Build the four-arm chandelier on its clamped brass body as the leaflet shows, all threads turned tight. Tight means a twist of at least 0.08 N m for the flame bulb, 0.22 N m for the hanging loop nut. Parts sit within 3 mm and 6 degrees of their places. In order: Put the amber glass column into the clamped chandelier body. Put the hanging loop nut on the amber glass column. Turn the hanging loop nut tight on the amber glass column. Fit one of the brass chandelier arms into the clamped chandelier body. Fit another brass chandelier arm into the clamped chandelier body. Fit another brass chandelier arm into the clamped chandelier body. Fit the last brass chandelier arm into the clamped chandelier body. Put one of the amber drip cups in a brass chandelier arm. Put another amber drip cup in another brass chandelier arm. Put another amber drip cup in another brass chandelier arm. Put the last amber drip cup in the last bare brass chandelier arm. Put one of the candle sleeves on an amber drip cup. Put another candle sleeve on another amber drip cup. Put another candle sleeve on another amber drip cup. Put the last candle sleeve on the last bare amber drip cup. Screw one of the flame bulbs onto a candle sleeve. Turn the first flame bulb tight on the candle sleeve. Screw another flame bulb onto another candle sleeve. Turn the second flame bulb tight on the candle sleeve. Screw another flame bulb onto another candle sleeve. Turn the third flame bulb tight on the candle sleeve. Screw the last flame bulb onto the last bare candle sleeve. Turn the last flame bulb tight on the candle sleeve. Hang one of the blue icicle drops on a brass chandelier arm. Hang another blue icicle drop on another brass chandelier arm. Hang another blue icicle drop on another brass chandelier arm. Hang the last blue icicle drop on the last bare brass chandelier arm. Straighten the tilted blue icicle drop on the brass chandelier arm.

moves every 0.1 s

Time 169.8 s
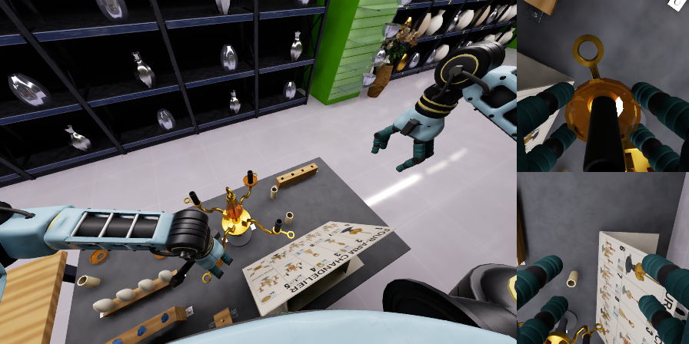C550 R590583330499600500549500413058t518463631i519537631m481537631r481463631e621551263 L466637279501600502418500557041t519529631i519471631m481472631r481528631e391566268 E490550

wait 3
Lt499495500i501510498m501510498r501490498
Lt500498500i500503500m500503500r500497500
Lt500501500i500499500m500499500r500501500
Lt500503500i500497500m500497500r500503500
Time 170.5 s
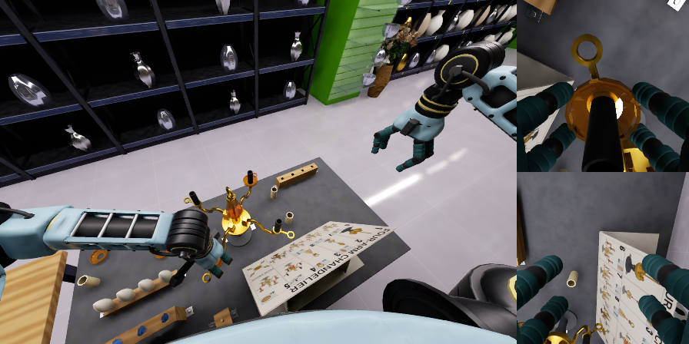C550 R590583330499600500549500413058t518463631i519537631m481537631r481463631e621551263 L466637279501600503418500557043t519529631i519470631m481471631r481529631e391566268 E490550

Lt500505500i500495500m500495500r500505500
Lt500511500i500489500m500489500r500512500
Lt500509500i500491500r500510500
Lt500505500i500494500m500494500r500506500
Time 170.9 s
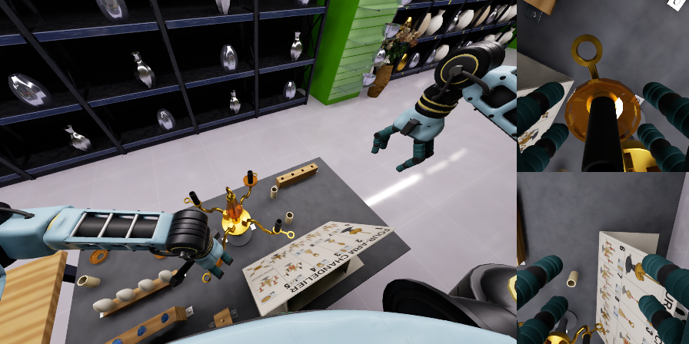C550 R590583330499600500549500413058t518463631i519537631m481537631r481463631e621551263 L466637279501600503418500557061t519539631i519462631m481462631r481539631e391566268 E490550

Li500498500
hold
L499498498
L499488498t499500500
L499475499
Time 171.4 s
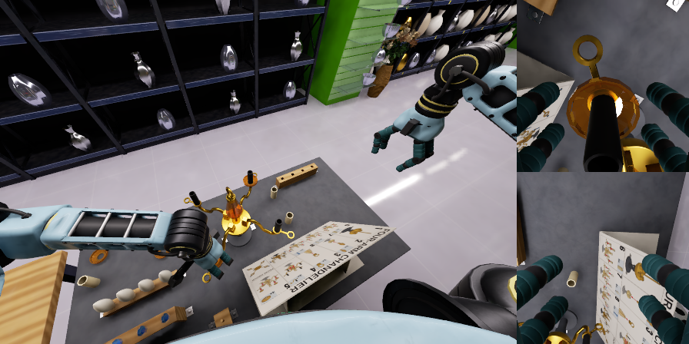C550 R590583330499600500549500413058t518463631i519537631m481537631r481463631e621551263 L466634279501600503418499557064t519540631i519460631m481460631r481540631e391565268 E490550

L500461500500502500500
L497452502500505500500
L486451508499509500500
L471457513499512500500
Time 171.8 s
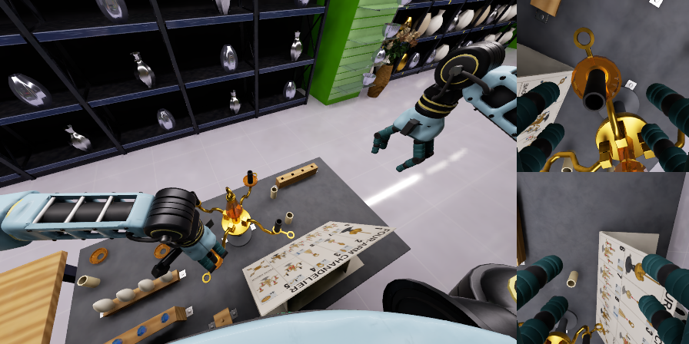C550 R590584330499600500549500413058t518463631i519537631m481537631r481463631e621551263 L463618281502600502422500563064t518540631i519460631m481460631r481540631e388558267 E490550

L454474515499514500500e471480462
L442492514500516500500
L435506512500517501500
L434513509500518501500
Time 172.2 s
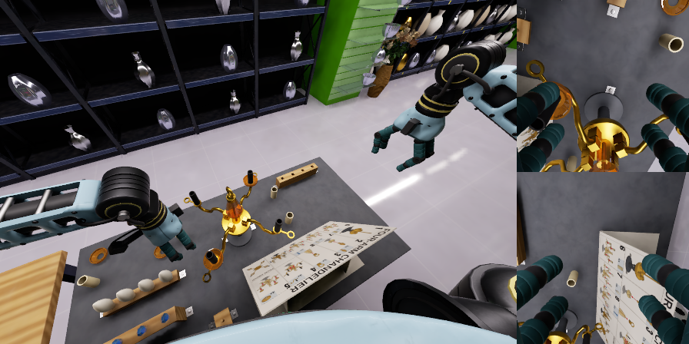C550 R590583330499600500549501413058t518463631i519537631m481537631r481463631e621551263 L444615286502600502436500577064t518540631i519460631m481460631r481540631e377553250 E490550

L434518507500519501500
L435521506500519501500
L435523505500520502500
L436524504500521502500
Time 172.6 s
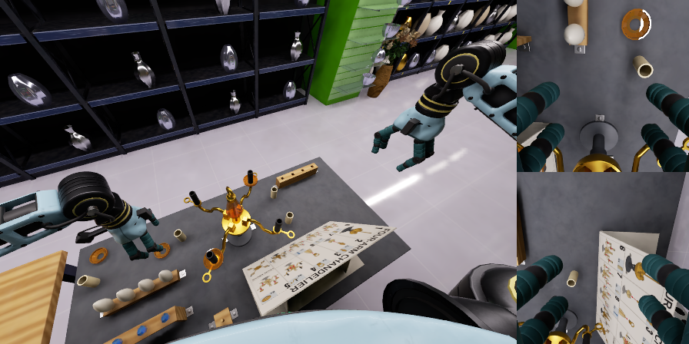C550 R590583330499600500549501413058t518463631i519537631m481537631r481463631e621551264 L421622289502600501457500590064t518540631i519460631m481460631r481540631e372554232 E490550

L436526503500521502500
L436526503500521502500
L437528502501521502500
L438528502501521501500
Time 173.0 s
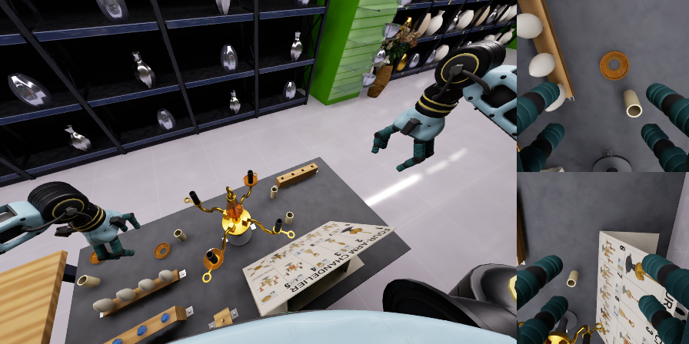C550 R590583330499600500549501413058t518463631i519537631m481537631r481463631e621551264 L399632291502600500481500598064t518540631i519460631m481460631r481540631e371554223 E490550

L438529501501520501500
L438530501500519501500
L438531501500518502500
L439532501501517502500
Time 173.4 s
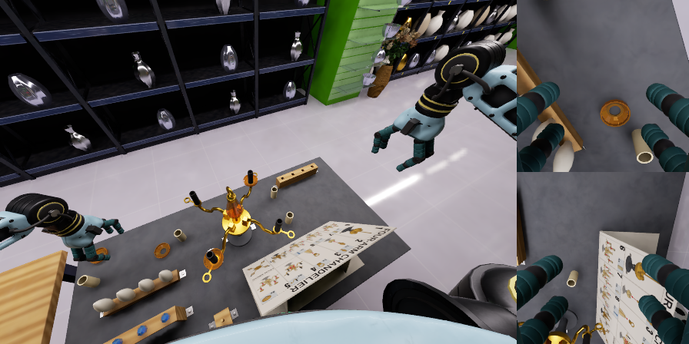C550 R590583330500600500549501413058t518463631i519537631m481537631r481463631e621551264 L377643292502600499505501600064t518540631i519460631m481460631r481540631e371556222 E490550

L440533500501516502500e500504515
L441533500501514502500
L442532500501512502500
L447532500501509502500
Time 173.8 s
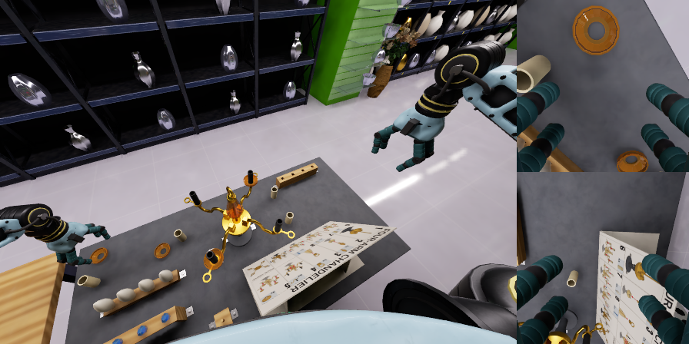C550 R590583330500600500549501413058t518463631i519537631m481537631r481463631e621551264 L357655292502600499521500598064t518540631i519460631m481460631r481540631e372558228 E490550

L457526500501506502500
L469519499
L483510499
hold
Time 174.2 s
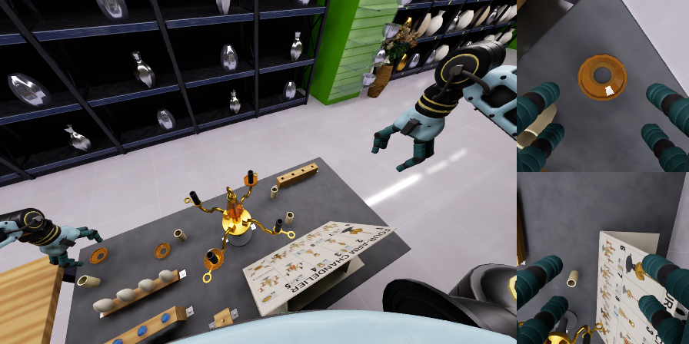C550 R590583330500600500549500413058t518463631i519537631m481537631r481463631e621551263 L347661292501600500525500597064t518540631i519460631m481460631r481540631e374562235 E490550

L499501499
hold
hold
L500500499
hold
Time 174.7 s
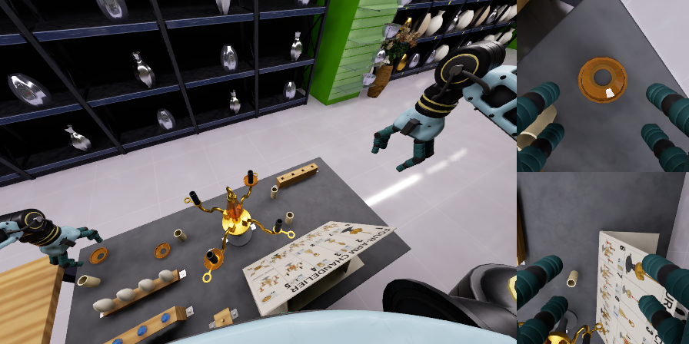C550 R590583330500600500549500413058t518463631i519537631m481537631r481463631e621551263 L346661292500600500525500597064t518540631i519460631m481460631r481540631e374563235 E490550

L500504499t500495500i500505500m500505500r500496500
L499513499
L499523500500500499500m500504500r500496500
L499529500t500497500i500505500m500505500r500495500
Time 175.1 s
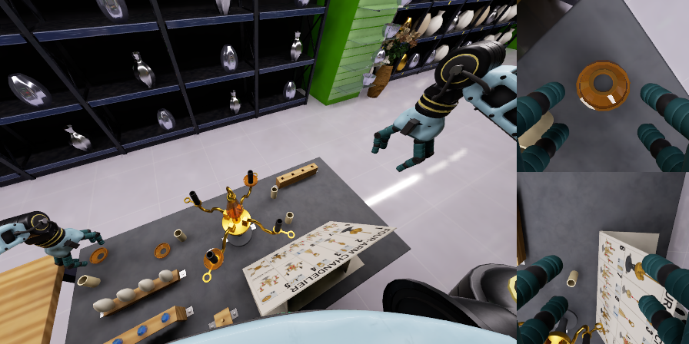C550 R590583330500600500549500413058t518463631i519537631m481537631r481463631e621551264 L346667293501600500525500597055t518535631i519464631m481464631r481537631e375565238 E490550

L500530500500500500500t500499500i500501500m500501500r500499500
L500527499r500499500
L500522498t500501500
L500517498
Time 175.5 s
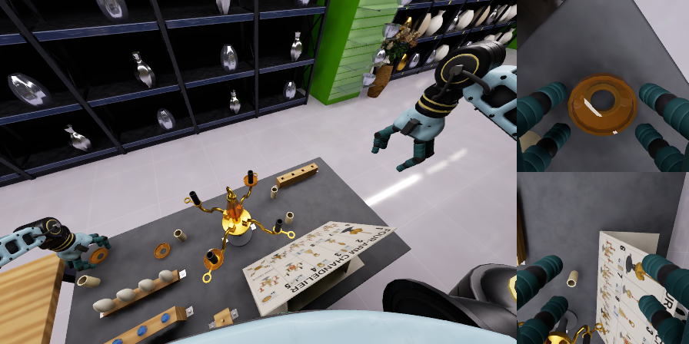C550 R590583330500600500549500413058t518463631i519537631m481537631r481463631e621551263 L346676292501600500525500597053t518535631i519465631m481466631r481535631e378572243 E490550

L500511499
hold
hold
hold
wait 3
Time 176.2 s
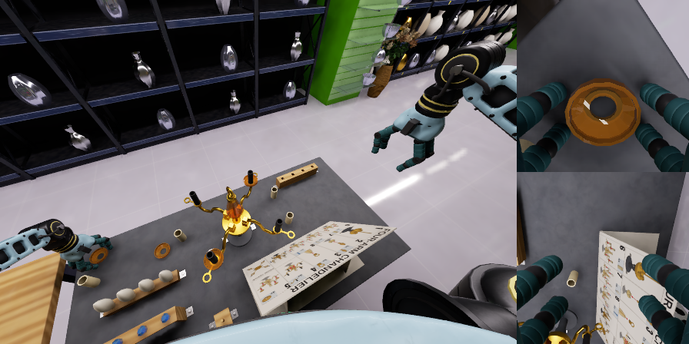C550 R590583330500600500549500413058t518463631i519537631m481537631r481463631e621551263 L346679292500600500525500597054t518535631i519465631m481465631r481535631e379574244 E490550

L501499500
hold
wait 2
Lt500494500i500506500m500506500r500494500
Lt500499500i500502500m500502500r500498500
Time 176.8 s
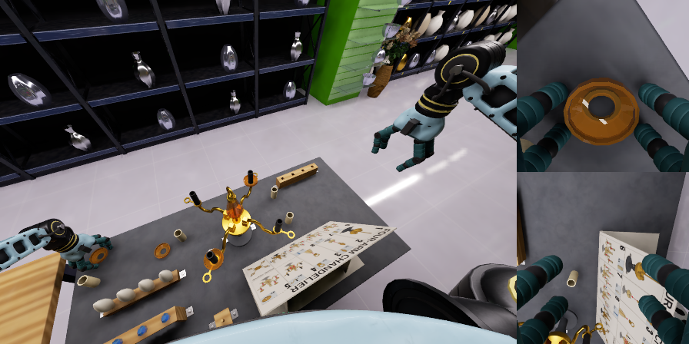C550 R590583330500600500549500413058t518463631i519537631m481537631r481463631e621551263 L346679293500600500525500597049t518533631i519467631m481468631r481533632e380574245 E490550

Lt500495500i500508499m500508499r500492499
Lt500495500i500505500m500505500r500494500
Li500505500m500505500
Lt500499500m500503500r500497500
Lt500496499i500509498m500509498r500492498
Lt500492498i500514497m500514497r500486497
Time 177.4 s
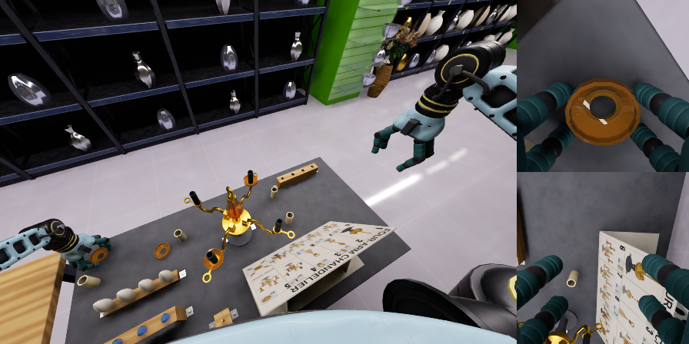C550 R590583330500600500549500413058t518463631i519537631m481537631r481463631e621551263 L346679293500600500525500597044t518530631i519470631m481471631r481530631e380574245 E490550

L501498499i500515496m500514496r500486496
L504488500m500514497
L509476503
L522465508m500513497
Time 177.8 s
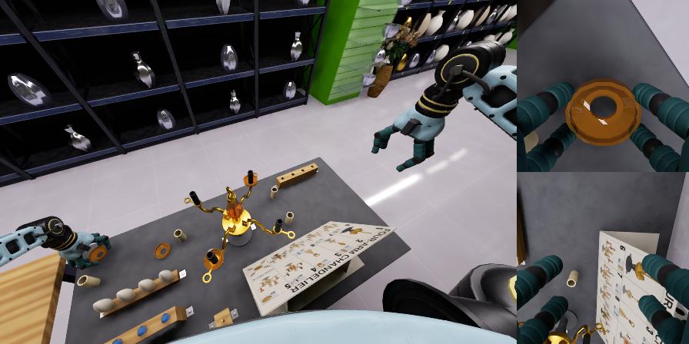C550 R590583330500600500549500413058t518463631i519537631m481537631r481463631e621551263 L348674293500600500525500597042t518530631i519471631m481471631r481529631e378571242 E490550

L535460513r500486497
L545458517
L549458518
L550459519
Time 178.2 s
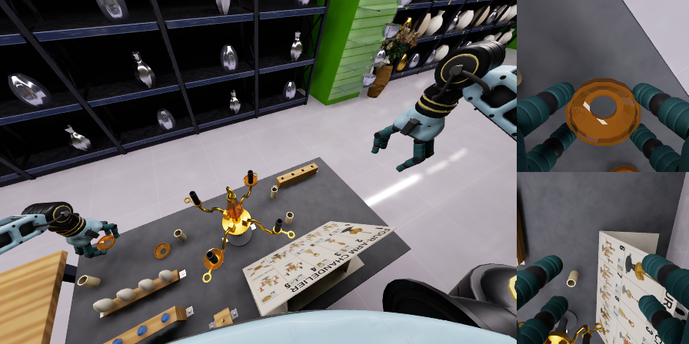C550 R590583330500600500549500413058t518463631i519537631m481537631r481463631e621551264 L363659300500600500525500597042t518530631i519471631m481471631r481529631e374562237 E490550

L551460519
L551460519499500498500
L552460519e501489509
L552461518e502488513
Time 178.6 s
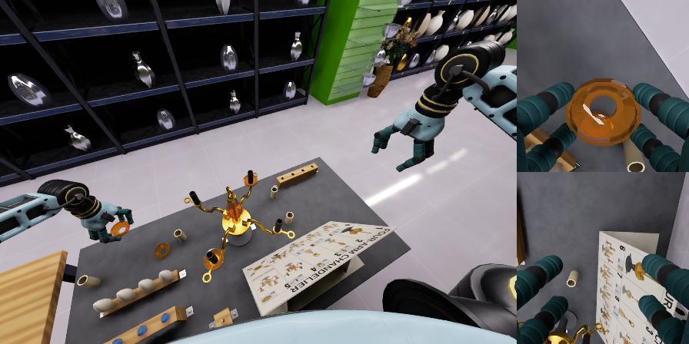C550 R590583330500600500549500413058t518463631i519537631m481537631r481463631e621551264 L381645307501600500525500597042t518530631i519471631m481471631r481529631e373558237 E490550

L553461518
L553461517
L553461517
L553462516
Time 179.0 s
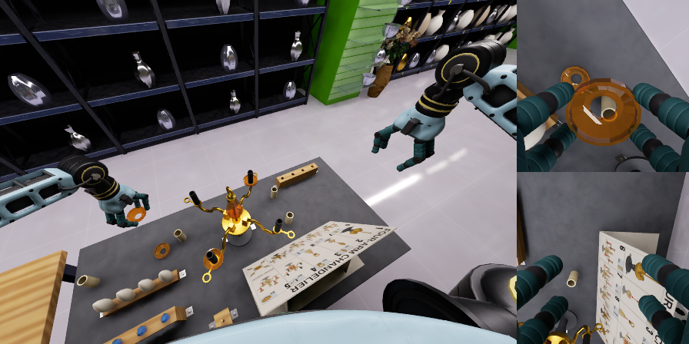C550 R590583330500600500549500413058t518463631i519537631m481537631r481463631e621551263 L400631313501600500525500597042t518530631i519471631m481471631r481529631e375554243 E490550

L554463515
L555465515
L556467514
L557469513
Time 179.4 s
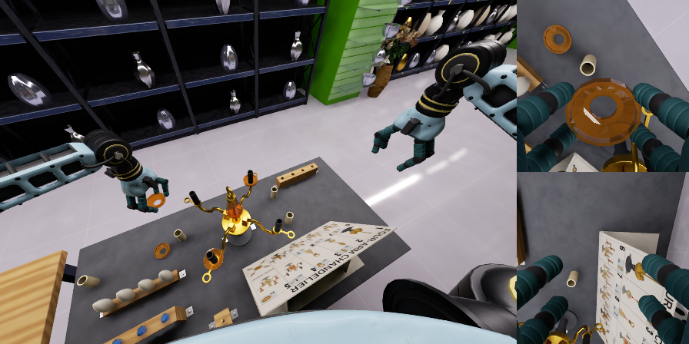C550 R590583330500600500549500413058t518463631i519537631m481537631r481463631e621551263 L420618318501600500525500597042t518530631i519471631m481471631r481529631e379551253 E490550

L558472513
L559476513e527489538
L557479515500500498500e530488537
L547484513e527491530
